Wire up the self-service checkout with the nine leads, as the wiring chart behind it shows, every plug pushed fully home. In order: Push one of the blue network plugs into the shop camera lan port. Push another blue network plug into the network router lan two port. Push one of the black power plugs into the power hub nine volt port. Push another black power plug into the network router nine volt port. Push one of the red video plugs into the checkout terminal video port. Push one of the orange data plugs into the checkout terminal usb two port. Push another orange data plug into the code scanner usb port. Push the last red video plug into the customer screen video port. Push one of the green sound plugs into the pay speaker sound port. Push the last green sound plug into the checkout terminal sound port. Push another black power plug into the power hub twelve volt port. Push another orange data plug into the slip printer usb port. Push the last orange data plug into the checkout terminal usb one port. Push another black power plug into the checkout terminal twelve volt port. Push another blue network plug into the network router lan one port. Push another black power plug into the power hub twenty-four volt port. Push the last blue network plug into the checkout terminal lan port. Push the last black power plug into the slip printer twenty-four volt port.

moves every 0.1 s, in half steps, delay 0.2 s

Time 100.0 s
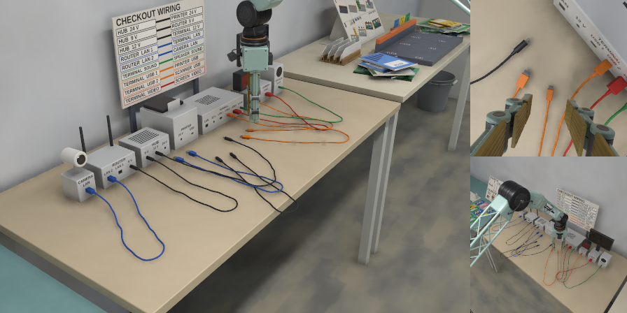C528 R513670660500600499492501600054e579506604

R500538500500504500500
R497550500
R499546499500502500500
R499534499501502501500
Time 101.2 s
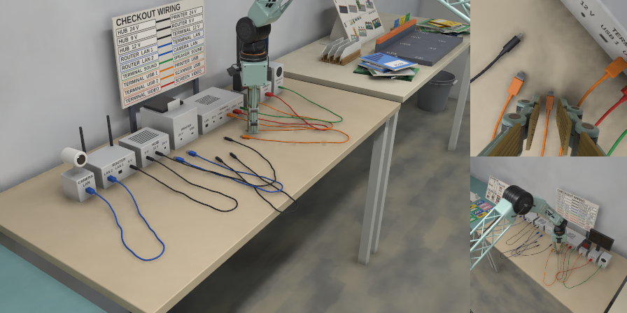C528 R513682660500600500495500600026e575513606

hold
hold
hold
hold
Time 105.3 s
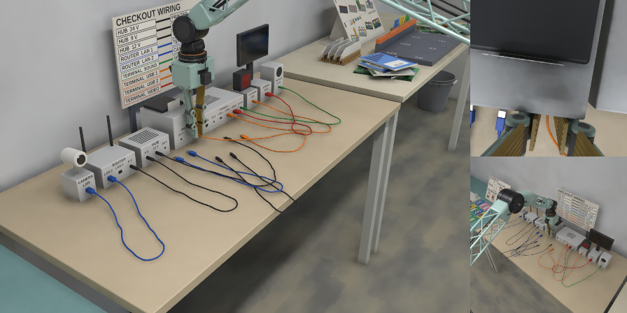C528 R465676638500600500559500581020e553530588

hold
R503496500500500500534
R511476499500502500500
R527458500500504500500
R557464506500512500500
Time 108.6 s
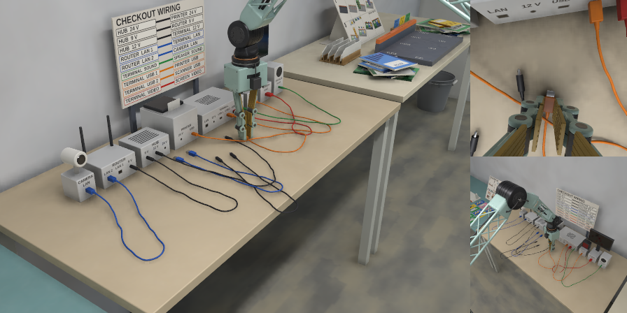C528 R506682644500600500579500561015e570510597

R500478500
R499456504
R490444520500492500500
R475454542499484499500
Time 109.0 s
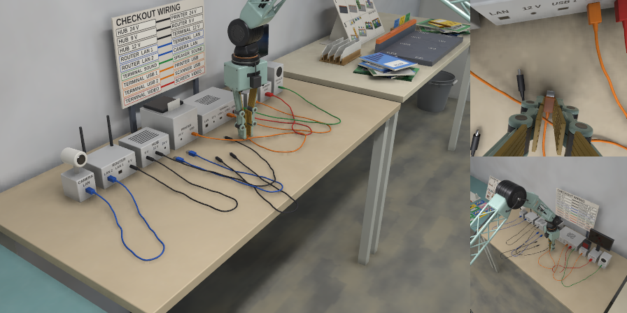C528 R506679644500600500579500561015e571509597

R463476561499478499500
R455494573500474500500
R451510575501474501500
R455516567503476503500
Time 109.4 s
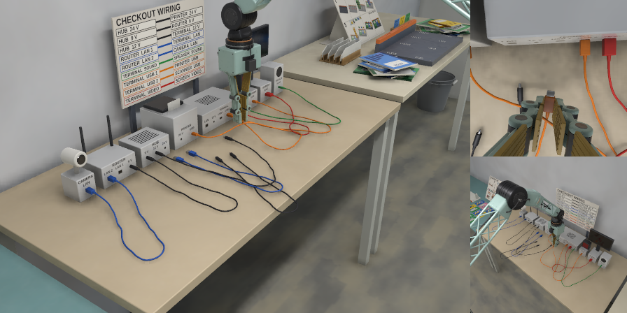C528 R501670654501600499571500571015e572509599

R464524548504484504500
R476528527504492504500
R488518510503496503500
hold
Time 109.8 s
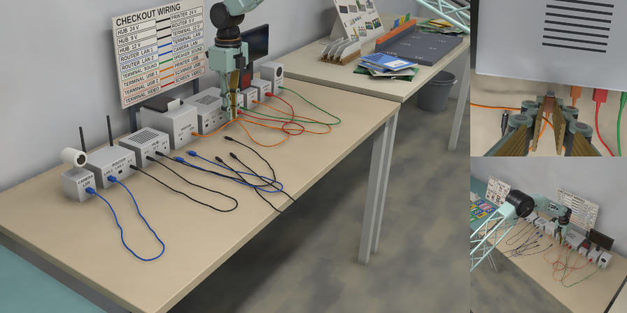C528 R492674667501600498560500580015e568523606

hold
R494502503
R490502508
R490502508
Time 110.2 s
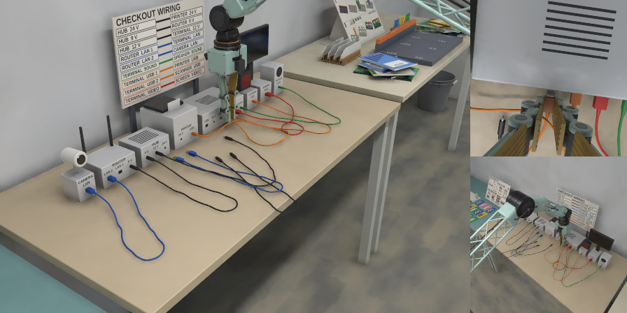C528 R491675667500600500559500581015e568525606

R492500506501500501500
R492500506
R492500506
hold
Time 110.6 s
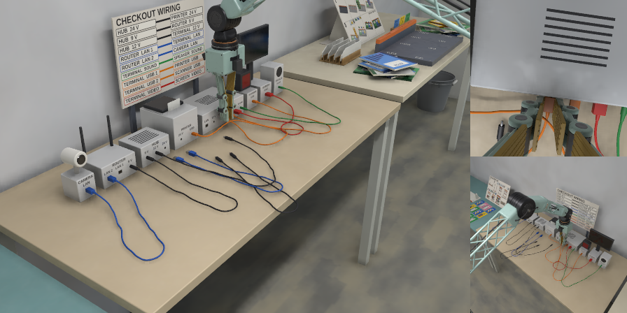C528 R490675669501600499559500581015e567527607

hold
R489500509
R486500509
hold
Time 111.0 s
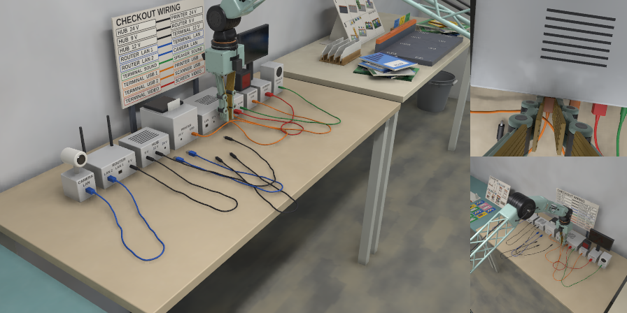C528 R490675669501600499558500581015e567528607

hold
R496504502
R503506497
R506504497
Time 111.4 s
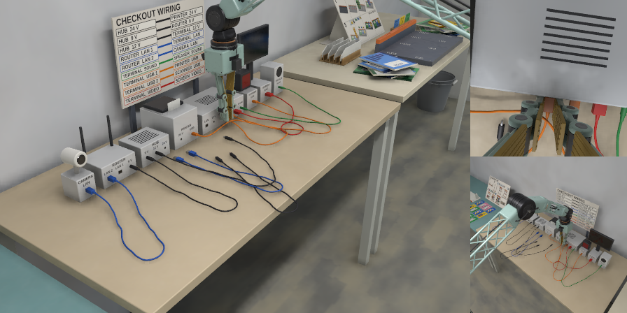C528 R490675669502600499559500581015e566529607

hold
R499504501
R494500503
R492498506
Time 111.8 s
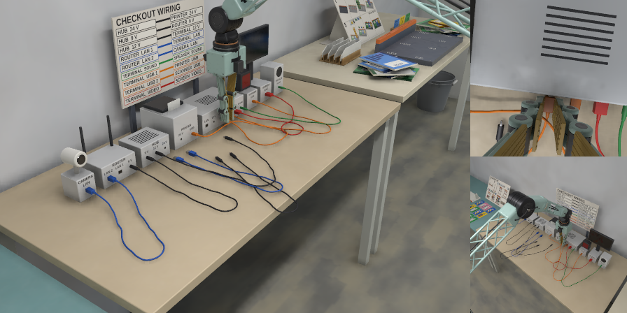C528 R490676668500600500559500581015e567526607

R492500506
R493500505
hold
hold
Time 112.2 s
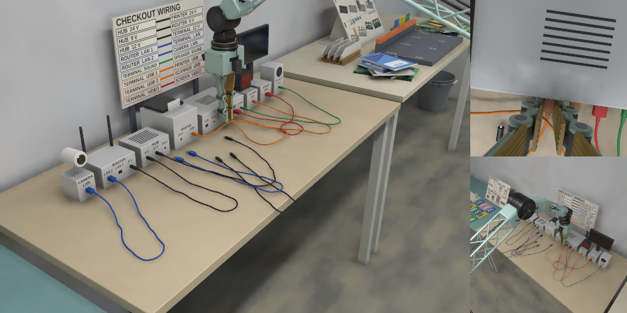C528 R489676669501600499559500581015e566528607

R490500508
R484500512
R479502514
R478502515
R482502514
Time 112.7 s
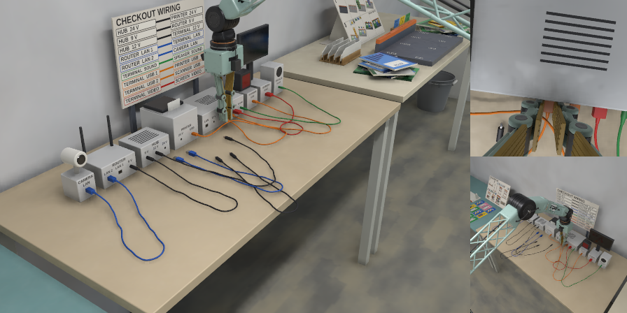C528 R489676669502600498559500581015e566530608

R485502511
R493502505
R500502500503500506510
R501502499503500503509
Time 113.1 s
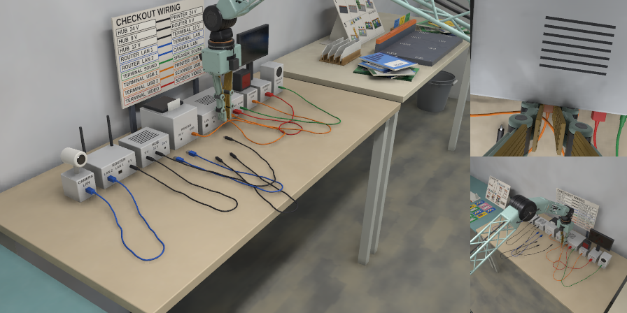C528 R488676670503600498559500581015e565532608

R501502499
R501500499501500501500
hold
hold
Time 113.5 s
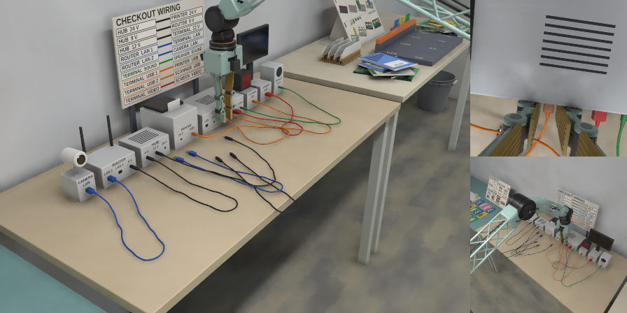C528 R488676670501600500559500581025e566530607

hold
hold
hold
R502478491500500500530
R508460480
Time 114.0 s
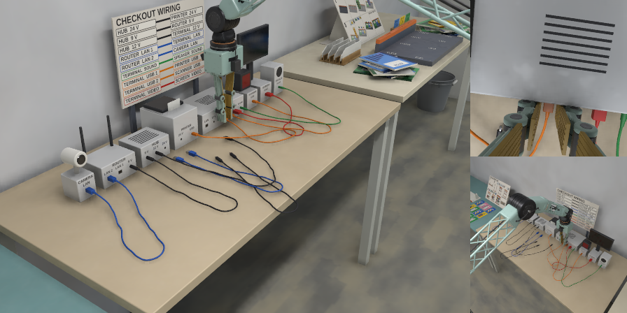C528 R488676670500600500559500581024e566529607

R512460451500502500500
R513484423500504500500
R513498409499504499500
R514498410499504499500
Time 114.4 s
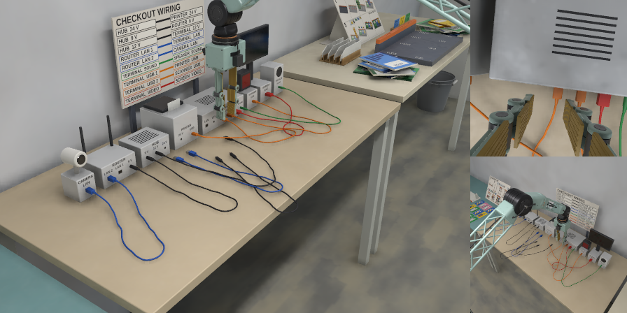C528 R490670662500600500560500580054e568521604

R511502426499504499500
R509500443
R504502471
R501502493497500497500
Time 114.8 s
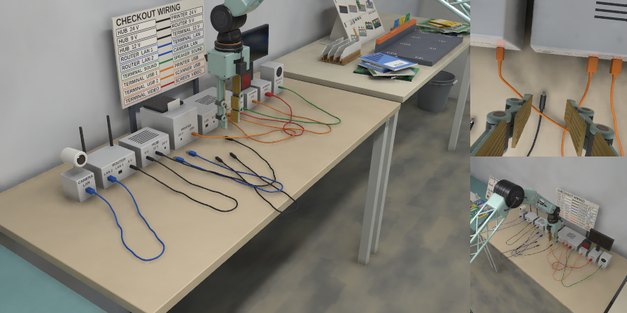C528 R492670644499600501562500579054e568510594

hold
hold
hold
hold
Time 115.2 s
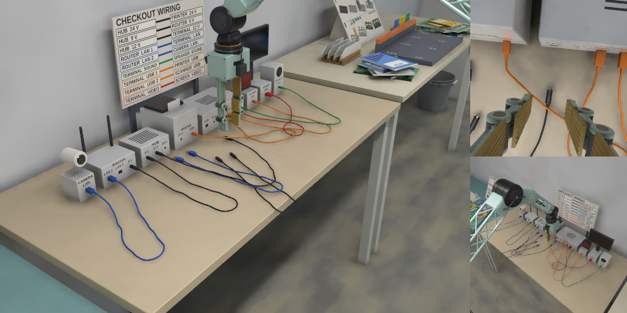C528 R493670642500600500562500579054e567509592

R490502517500500500484
R479508535
R480530531
R489548517500502500500
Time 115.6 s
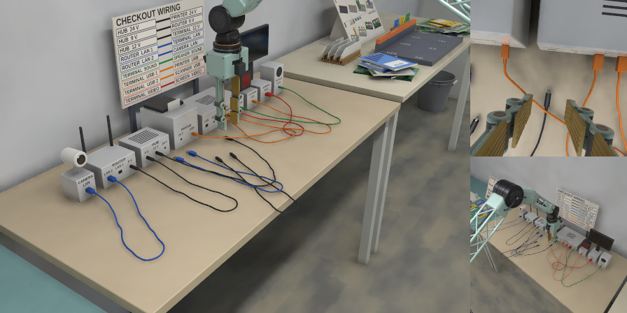C528 R491670645500600500562500579049e567510593

R497548506
R500540500
R509520487
R516508477
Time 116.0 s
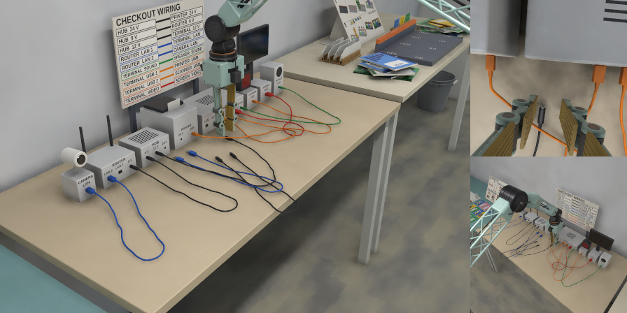C528 R489679648501600499563500578038e564519597

R518502471
R514504475
R509504487
R504500496
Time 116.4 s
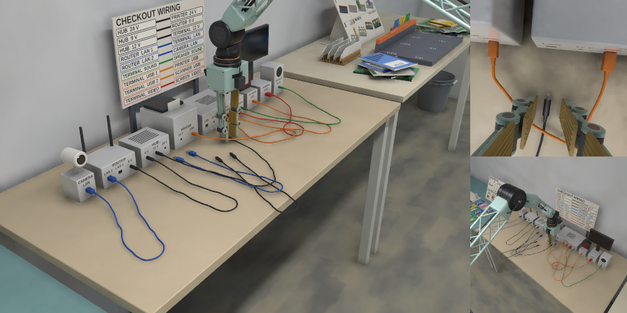C528 R492682643500600500563500578038e564517595

hold
R500500500499500499462
R500500500
hold
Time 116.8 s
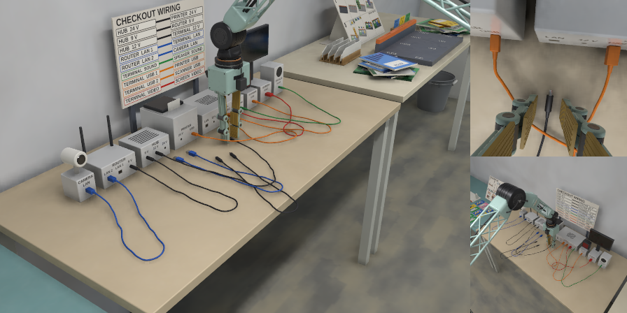C528 R493682642500600500563500578038e564516594

hold
hold
hold
hold
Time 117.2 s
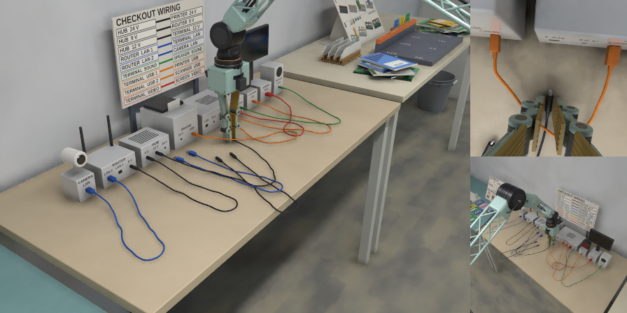C528 R493682642501600500563500578010e564517594

hold
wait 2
R500476500
R499454504
R493444526500498500500
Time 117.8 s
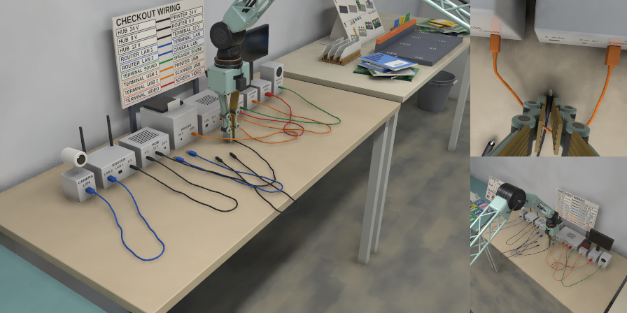C528 R493682642501600500563500578009e564517594

R484458550500496500500
R478484566499494499500
R474506571500494500500
R473524554501496501500
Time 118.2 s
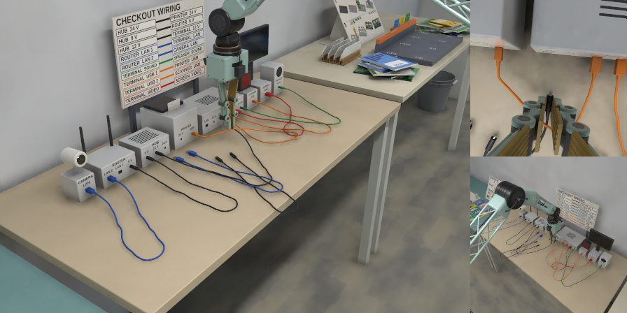C528 R491672647500600500561500579009e566513595

R480528531
R491518513503498503500
R496508504
hold
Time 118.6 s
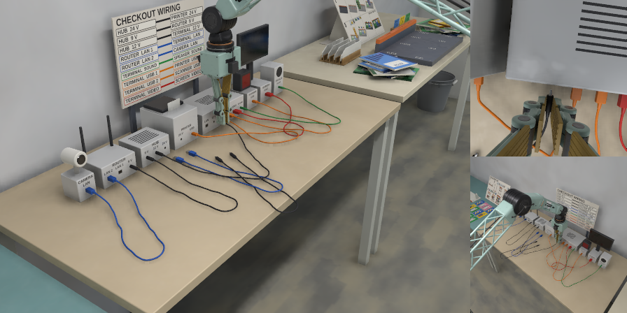C528 R486675659501600499559500581009e564525602

hold
hold
hold
R497500503
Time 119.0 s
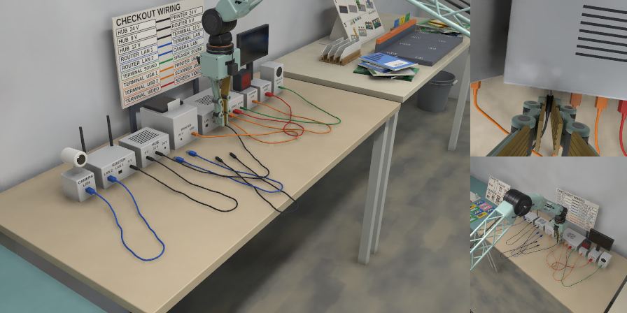C528 R486676659500600500558500581009e564525602

R492500506
R490500508
R492502506
R492500506
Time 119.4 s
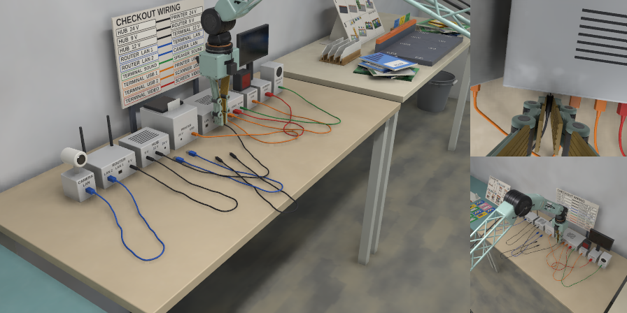C528 R485676660500600500558500581009e564526602

R492500506
hold
hold
R490500508
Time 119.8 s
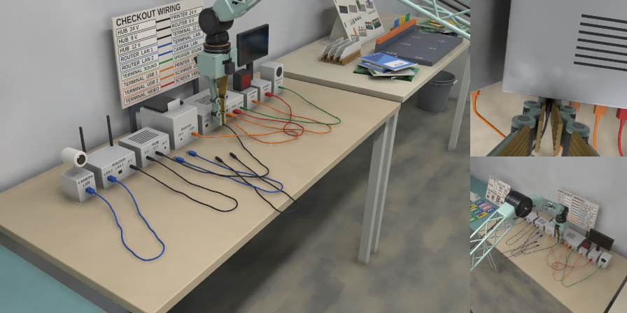C528 R483676661501600499558500581009e563528602

R484500512
R479500514
R479500514
R482500514
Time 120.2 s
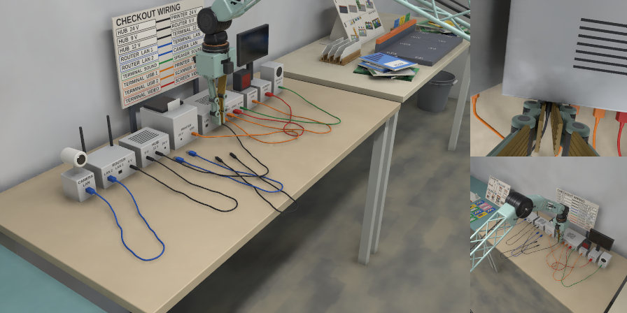C528 R482676662502600499558500581009e562530603

R484500512
R492500506
R500500500505500507510
R501500499
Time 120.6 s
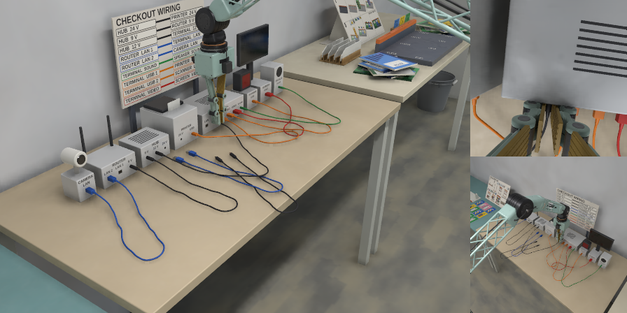C528 R482676662502600498558500581009e562532603

hold
hold
hold
hold
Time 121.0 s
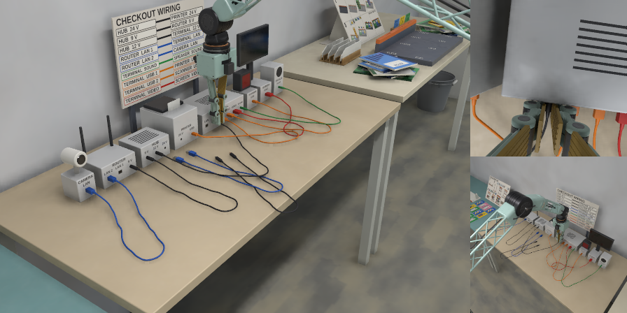C528 R482676662500600500558500581009e563528603

hold
hold
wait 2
R501478490500500500535
R499456477
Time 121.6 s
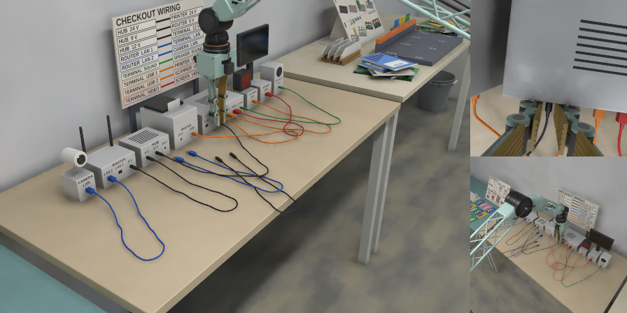C528 R482676662500600500558500581019e563528603

R482460448
R465486422
R457502407500498497500
R457500407
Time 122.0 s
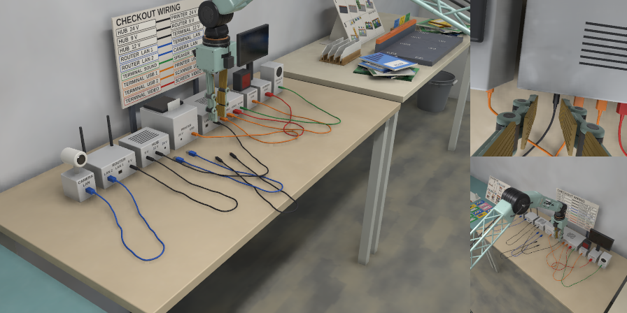C528 R481669656499600500559501581043e563522599

R455502407
R455504407499498499500
R455502407
R456504409
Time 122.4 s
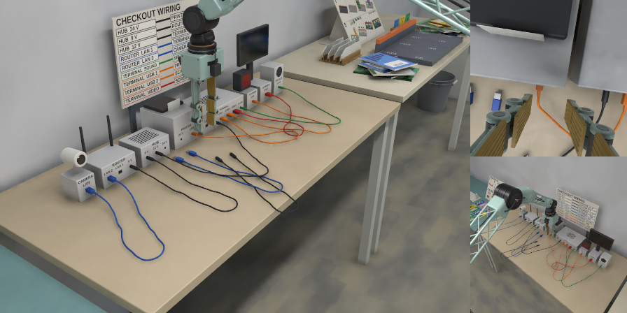C528 R471669636500600501558499581054e557520586

R457502407
R459502411499498501500
R464502427
R473502446
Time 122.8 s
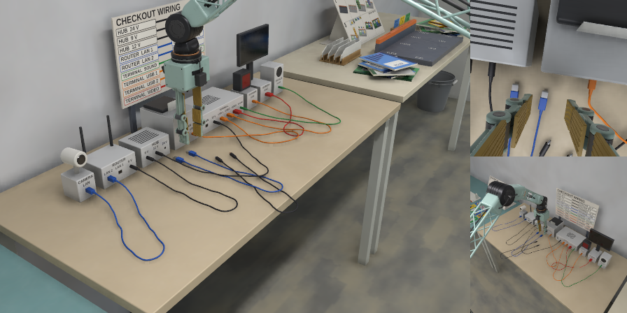C528 R461670616501600501557499582054e551520574

R486500471
R495500490
R500500500
hold
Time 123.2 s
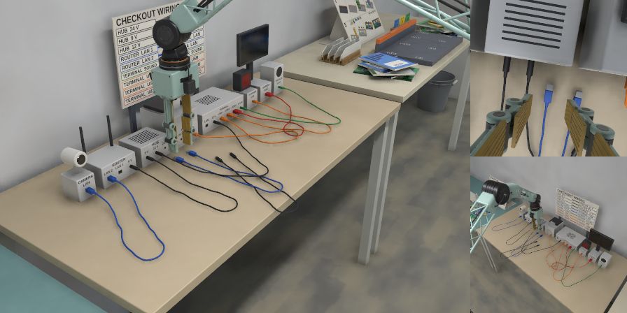C528 R455670603501600501557499582054e547521567

R501502501497498500474
R501518501497490500500
R501536501500482500500
R499546501500480500500
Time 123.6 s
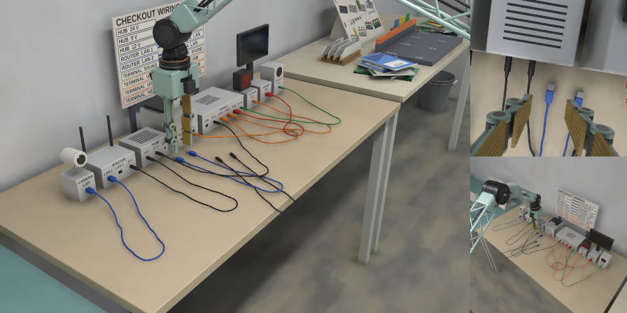C528 R455670603500600500556500583054e547521567

R499544501500482500500
R501536501
R501526501
hold
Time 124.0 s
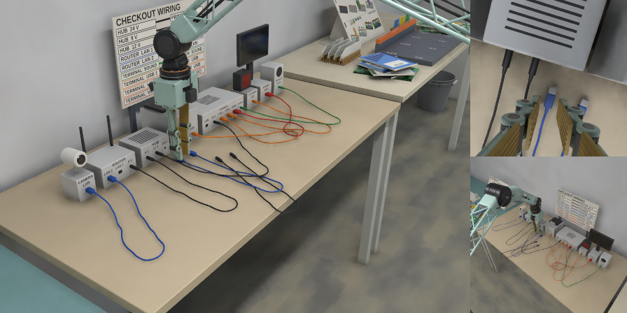C528 R455679604501600500544500590028e545527569

R500504500
hold
R500500500501498501472
hold
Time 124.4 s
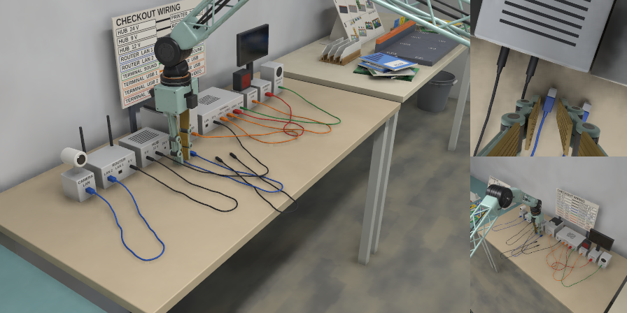C528 R456682604501600500544500590028e544529569

R500500500500500500500
hold
hold
hold
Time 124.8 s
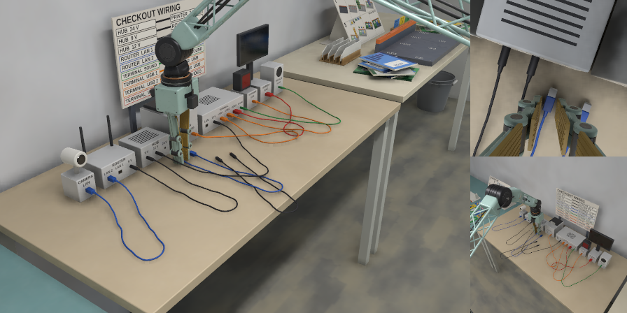C528 R456682604500600500543500590017e544528569

hold
hold
R500470500
R496444496
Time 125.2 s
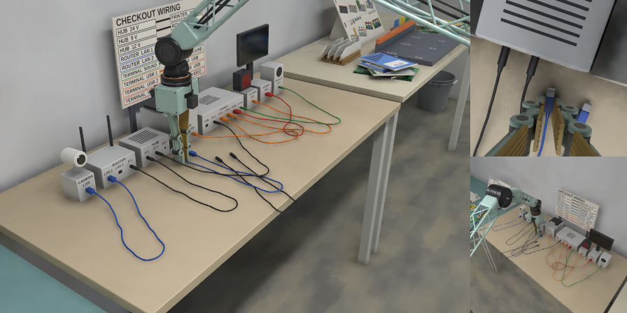C528 R456682604500600500543500590012e544528569

R474442469500504500500
R449468440499510499500
R433488422500512497500
R430496417501512499500
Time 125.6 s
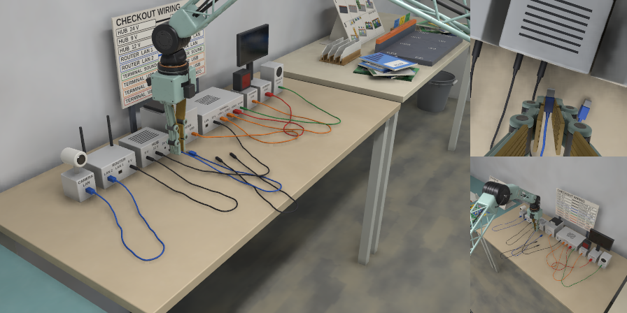C528 R452673600499600500545501589012e546523567

R427504414500512503500
R427504414500510503500
R427504420500510503500
R430510428499510501500
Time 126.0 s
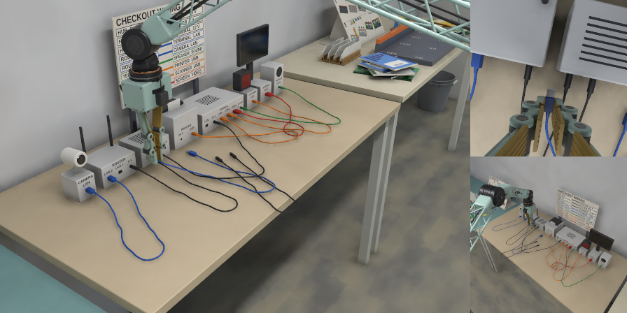C528 R437672582501600500553499585012e538532555

R446522456497508503500
R464532486
R483524501
R493508502499500504500
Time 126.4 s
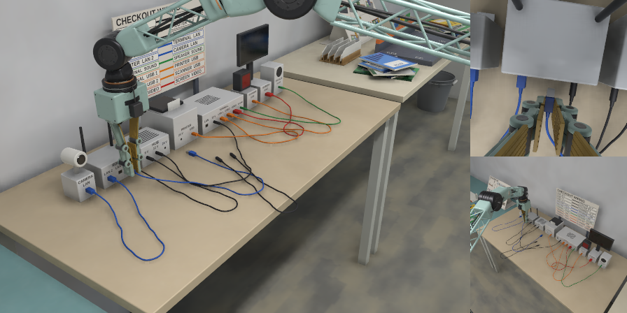C528 R423674569502600501559498581012e531547546

hold
R500500500
hold
hold
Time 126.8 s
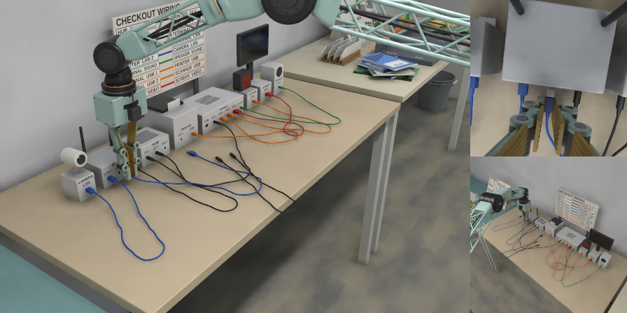C528 R422676570500600500559500581012e530550547

R496500504
R492500506
R490502508
R492502506
R492500506
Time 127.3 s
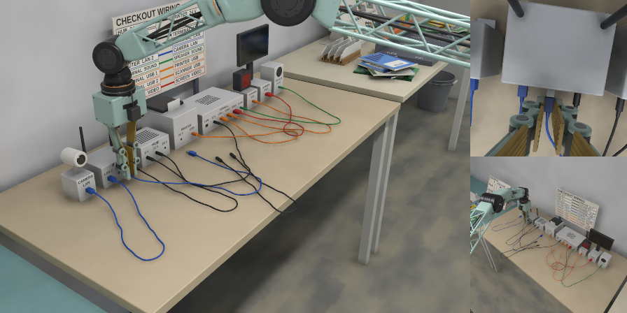C528 R421676570500600500559500581012e529552547

R492500506
hold
hold
hold
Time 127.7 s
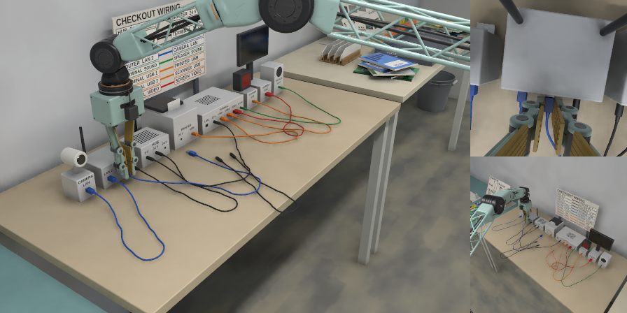C528 R419676571501600500559500581012e529556548

hold
R492500506
R485500511
R482500514
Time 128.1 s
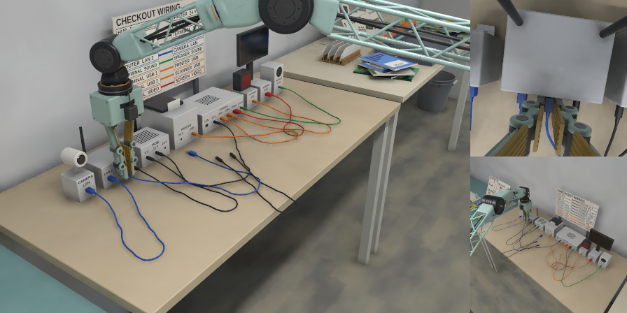C528 R419676572501600500559500581012e529556548

R481502515
R484502512
hold
R493502505
